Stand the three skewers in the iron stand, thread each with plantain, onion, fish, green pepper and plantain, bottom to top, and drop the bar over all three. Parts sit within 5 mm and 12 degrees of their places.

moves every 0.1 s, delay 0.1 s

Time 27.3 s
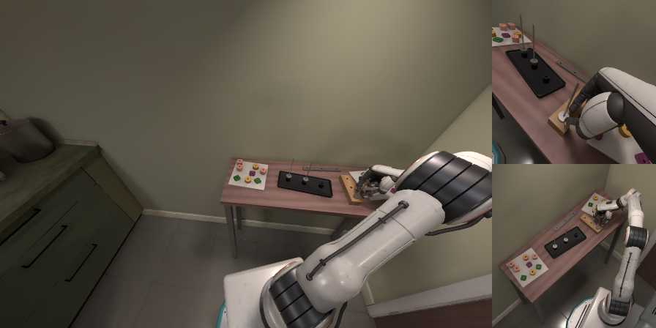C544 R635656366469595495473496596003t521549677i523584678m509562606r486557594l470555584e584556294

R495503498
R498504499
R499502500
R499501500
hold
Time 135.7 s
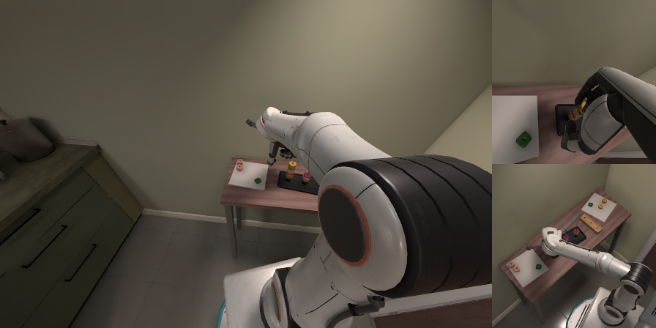C544 R537631396496600505574500568024t524535655i524598656m509562605r486557594l469555584e533533268

R458523520502516502500
R460524522503515502500
R463524523503514501500
R463525525502515501500
R465525526502514502500
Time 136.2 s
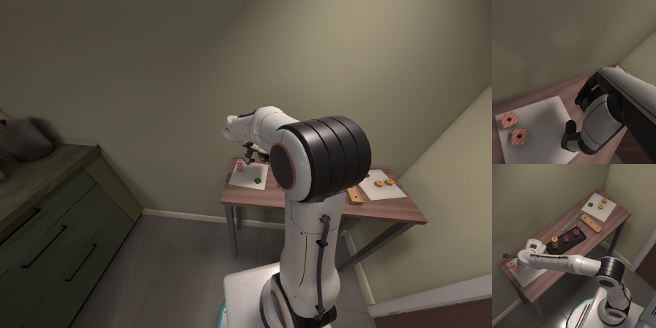C544 R515644408497599511590498543024t524535655i524598656m509562605r486557594l469555584e524537291

R466526528503514502500
R469525528503513502500
R470526529502512502500
R475523526502511501500
R481518521502508501500
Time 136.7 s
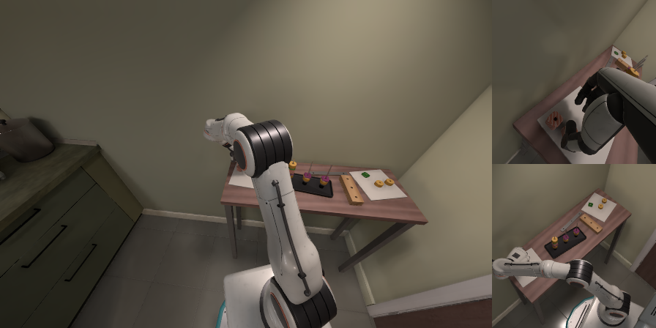C544 R497658423498599515598499518024t524535655i524598656m509562605r486557594l469555584e509552315

R488511513502505501500
R496504505
hold
hold
hold
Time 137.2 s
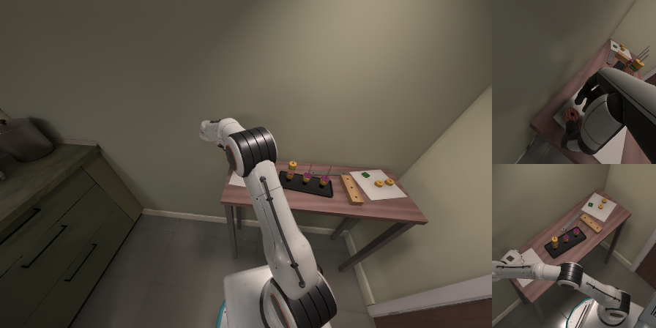C544 R492663428499599517599499511024t524535655i524598656m509562605r486557594l469555584e504561323

hold
R502498500
hold
R502498499
hold
hold
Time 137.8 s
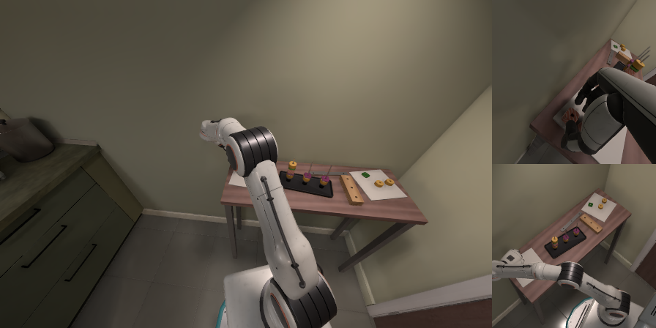C544 R493662429499599517599499511024t524535655i524598656m509562605r486557594l469555584e504560323

R501500499
R501507499500501500500
R501514499500503500500
R500515499
R500511499
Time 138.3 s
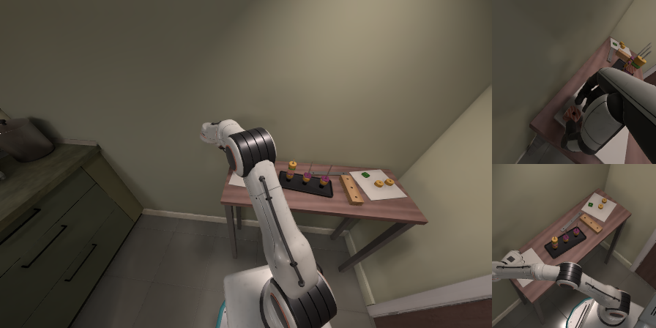C544 R493666428499599517600499509024t524535655i524598656m509562605r486557594l469555584e503562324

R501505499
hold
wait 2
Rt501506500i501495500
Rt501512500i501490501
Rt500501500i500500501
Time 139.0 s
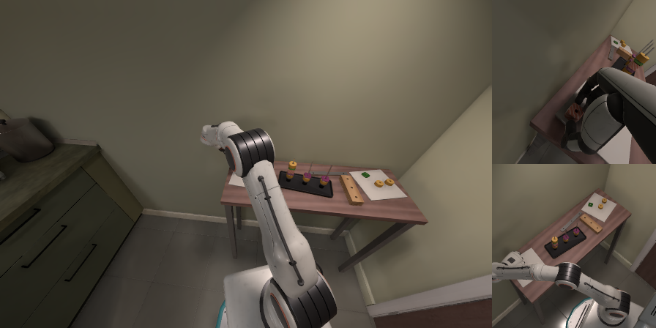C544 R493669428499599517600499509022t524536655i524597656m509562605r486557594l469555584e503563325

Rt500501499i500500499m500500498r500500498l501500499
Rt500502498i500497497m500499495r500500496l501501496
Rt501505498i501495498r500500496l501501496
Rm500500495r500500496l501501496
Rt500504499i500497499m500500495r500500496l501501497
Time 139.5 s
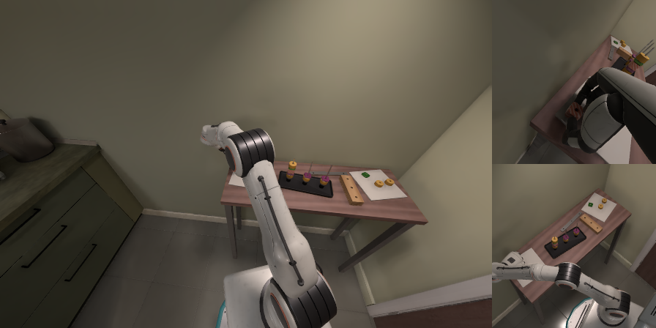C544 R493669428499599517600499509014t524542654i525592655m509561601r486557590l470556581e503563325

R501496499m500500496r500500496l501501497
R503490498500499501500i500496500m500500496r500501496l500501497
R510484495500496501500m500500496r499501496l500501497
R521479491500491500500t501504500i501496499m500500496r499501496l500501497
R531474487500486500500t501505499i501495498m500501497r499501496l500501497
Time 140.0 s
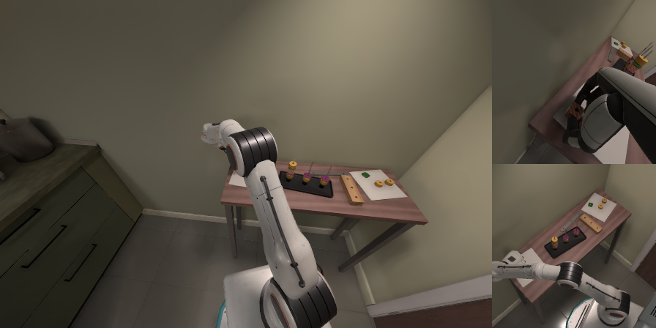C544 R495665428498599517599500511012t524543654i524591656m509562593r486558584l470558576e505560323

R537470484500483500500m500502498l500501498
R538469483500483500500m500502498r500502498
R539470483500483500500
R539471483500483500500
R539470483500482500500
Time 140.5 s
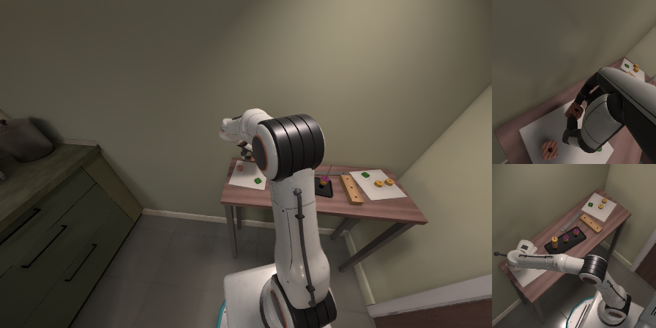C544 R513651420493599516591500541013t524543654i525591656m509564589r486560580l469559573e520543304

R539471483500483499500
R538473483500483499500
R538475484500483500500
R539475484500483500500
R537478484500484499500
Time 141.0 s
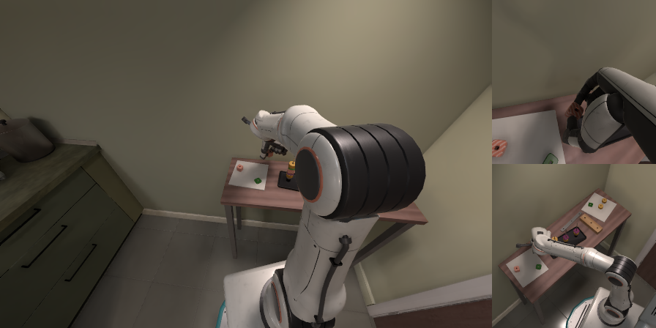C544 R533636411488599512572500569013t524543654i525591656m509564589r486560580l469559573e531535281

R533481485501485499500
R529486487500487500500
R529488488500487500500
R529489488500487500500
R528490487500487500500
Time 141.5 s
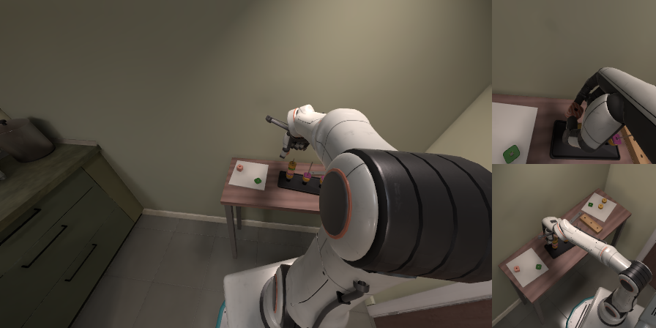C544 R551627404485598509551500586013t524543654i525591656m509564589r486560580l469559573e533533269

R528493487499487500500
R529494487500486499500
R530497487500485499500
R532499486500484500500
R533501486500484500500
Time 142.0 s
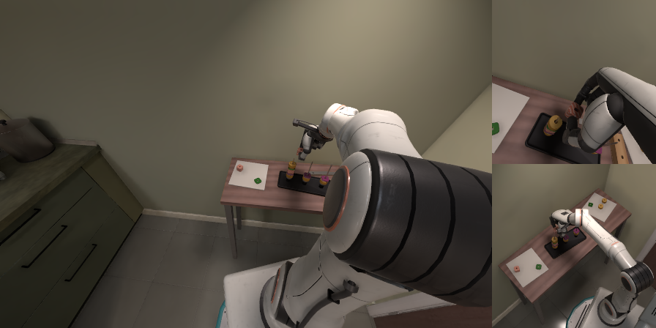C544 R567623397484599505527500596013t524543654i525591656m509564589r486560580l469559573e534533269

R530504488500486500500
R521504491500490500500
R510502495500495500500
hold
hold
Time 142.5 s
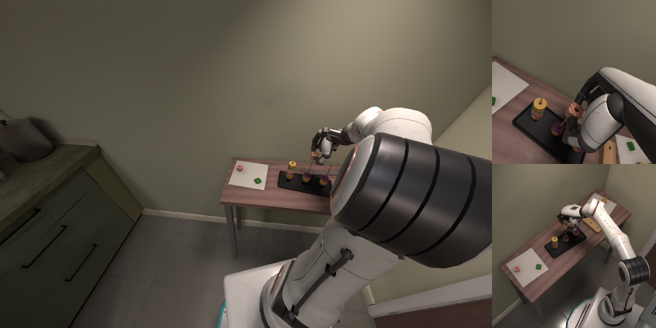C544 R579625391483599502506499600013t524543654i525591656m509564589r486560580l469559573e538534274

hold
hold
hold
R499501499
hold
hold
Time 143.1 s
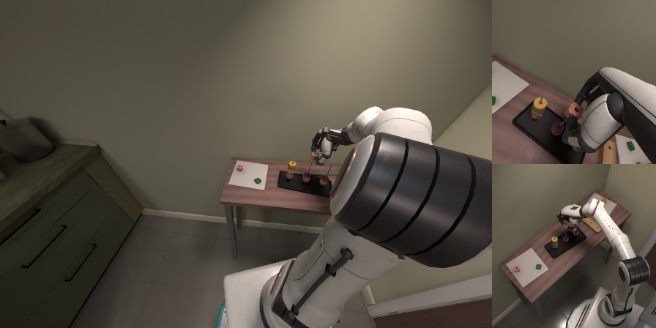C544 R579625391483599502506499600013t524543654i525591656m509564589r486560580l469559573e538534274

hold
R499504499499503500500
R499508499499505501500
R499510499
R500509499500501500500
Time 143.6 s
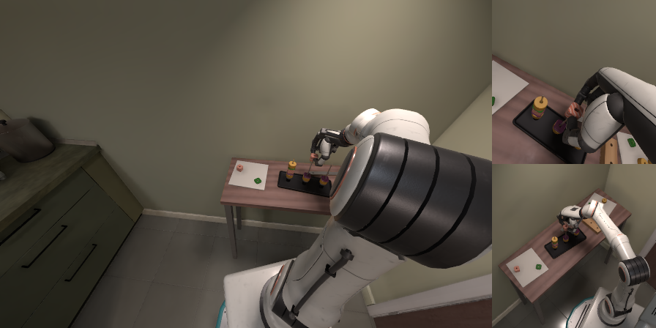C544 R579627391483598501510501600013t524543654i525591656m509564589r486560580l469559573e538534274

R500509499
R500508499
R500506499
hold
hold
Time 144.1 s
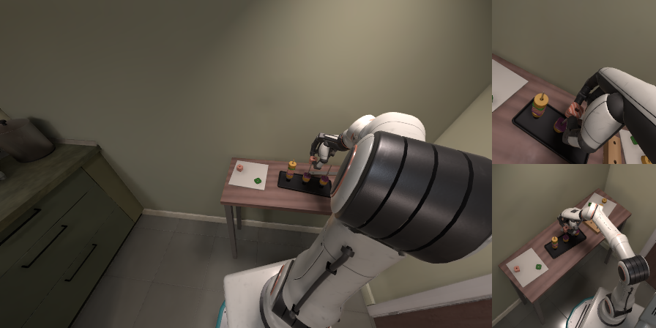C544 R579631391482598501511501599013t524543654i525591656m509564589r486560580l469559573e538534275

hold
R499514500
R499527500
R499534499
R500534499
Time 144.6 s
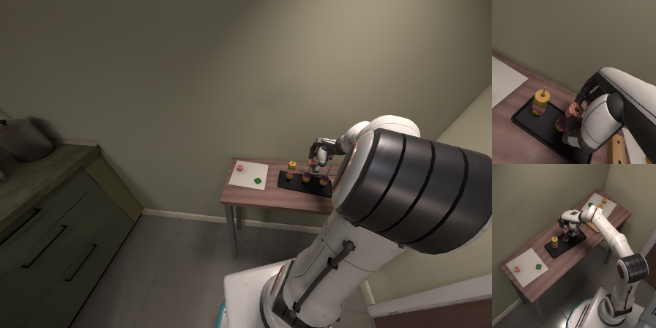C544 R579638391483598501511501599013t524543654i525591655m509564589r486560580l469559573e539534277

R500534499
R500532499
R499523499
R499513499
hold
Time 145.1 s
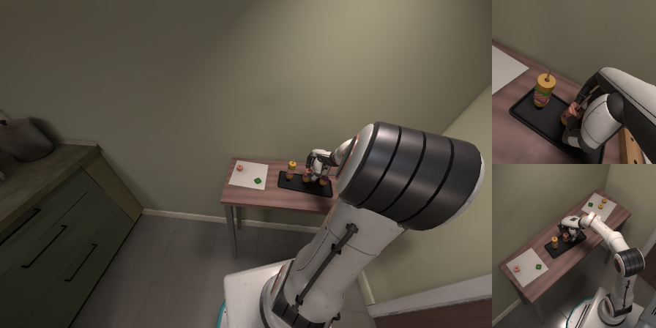C544 R579652391482598501511501599013t524543654i525591655m509564589r486560580l469559573e543536283

R500503499
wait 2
Rt500502500i500498500
R499502499t499500500i500499500
Rt500499500i500501500
R499501499t500498500i500502500
Rt500498500i500502500
R500499499t500497500i500503500
R500490500t499494501i499506501m500499506r500500504l501498503
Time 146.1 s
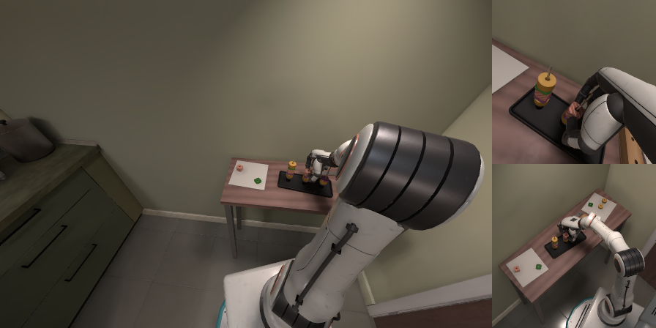C544 R579652391483598501511501599016t524541653i525593655m509564589r486560580l469559573e543536283

R500477500i499506501m500499508r500498505l501497505
R499464499t500496501m500500508r500496506l501497508
R498456499m500500508r500498508
R487457501500496499500t500499500m500499507l500500504
R473465502500492499500m500499506r500501505l500500503
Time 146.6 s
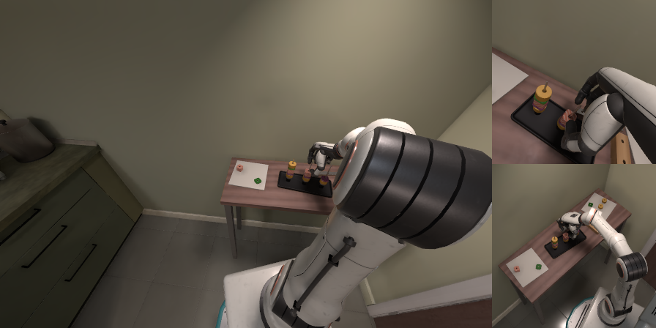C544 R579638391483598502511500599025t524534655i524599656m509563600r486557588l470556580e539534277

R461476503500489499500r500500503
R454485503500487499500l501500502
R451496503500486498500r500500501
R449505503500485498500
R452514503500486499500
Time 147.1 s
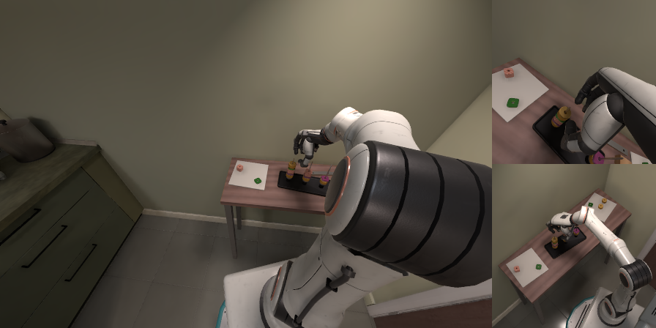C544 R558627392487599499490500600025t524534654i524600656m509562605r486557593l470556584e535534271

R454521503501487500500
R458528503501488500500
R461533502501489500500
R465536502501490500500
R467539501501491499500
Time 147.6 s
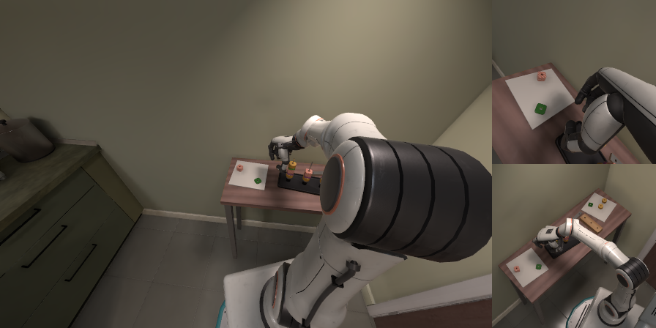C544 R535639394490599496467500594025t524534654i524600656m509562605r486557593l470556584e535534275

R470541501501492499500
R474540501501493500500
R480535501501494500500
R486527500501496500500
R493514500501498501500
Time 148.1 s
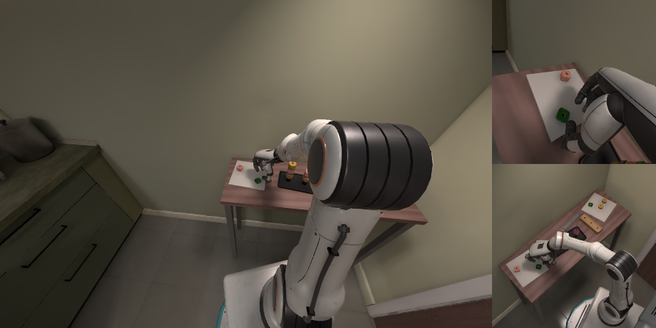C544 R519660395493600495453501588025t524534654i524600656m509562605r486557593l470556584e535536287

R498505499
hold
hold
hold
hold
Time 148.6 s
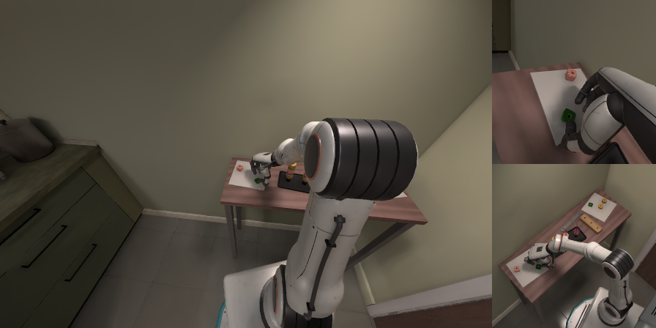C544 R517663395493600496451500587025t524534654i524600656m509562605r486557593l470556584e535537290

hold
R501499500
hold
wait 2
R500509499
R500517499
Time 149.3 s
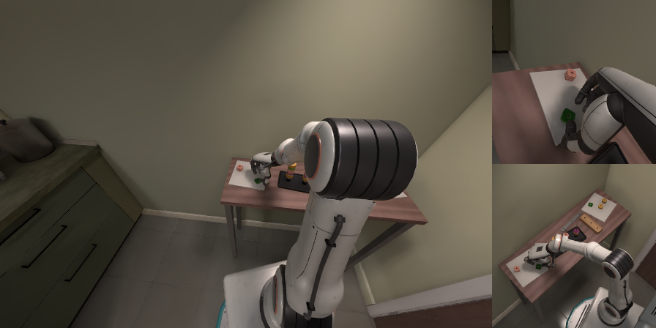C544 R518664395493600496451500587025t524534654i524600656m509562605r486557593l470556584e535537290

R500518499
R501511499
R501505499
hold
hold
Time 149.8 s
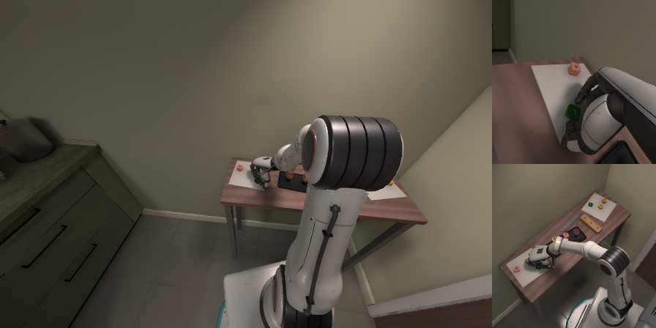C544 R518670395493600496451500587025t524534654i524599656m509562605r486557593l470556584e536538295

Rt500504500i500498500
Rt501509500i501492500
Rt501511500i501489500
Rt500501500i500499500m500500499
Rt500501499i500500499m500500496r500501497l500500497
R500500499t500502498i500499498m500499495r500500496l501500496
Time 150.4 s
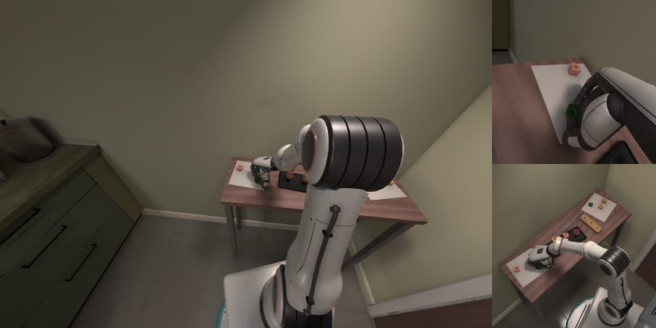C544 R518670395493600496451500587015t524541655i524593657m509562605r486557593l470556584e535538295

R500499499t500504499i500496499m500500495r500500496l501501496
R501493499i501496499m500500495r500500496l501501496
R503486499500501500500t501504499i501496499m500500496r500500496
R510476499500503500500m500500496r500501496l500501497
R516469498500505500500i500496499m500500496r499501496l500501497
